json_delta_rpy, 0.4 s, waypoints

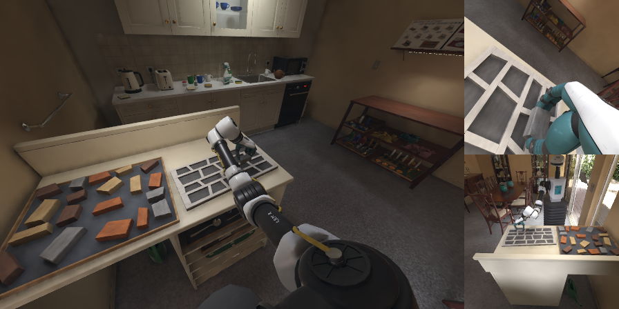R 535 -506 965, -1 0 -100, -20 -98 0, 50, tips 15 15 124, 23 78 125, 6 82 125, -10 43 56, -22 42 51. Base. Head -38 36. Camera 79 -59 1463, 62 -49 -61, -61 -79 2

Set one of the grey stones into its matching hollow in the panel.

{"arm": {"position": {"x": 4.1, "y": -2.5, "z": -33.2}, "rotation": {"roll": 0.1, "pitch": 0.1, "yaw": 0.8}, "grip": 0.37, "thumb": {"thumb_x": 2.0, "thumb_y": 33.9, "thumb_z": -9.0}, "index": {"index_x": -1.4, "index_y": -15.3, "index_z": -2.9}, "middle": {"middle_x": -0.4, "middle_y": -18.4, "middle_z": -4.5}, "ring": {"ring_x": -0.3, "ring_y": -0.5, "ring_z": 0.2}, "little": {"little_x": 0.7, "little_y": -0.8, "little_z": 0.5}}, "base": {"forward": 0.1, "left": 0.2, "turn_left": 0.0}, "head": {"pan": 0.1, "tilt": 0.0}}
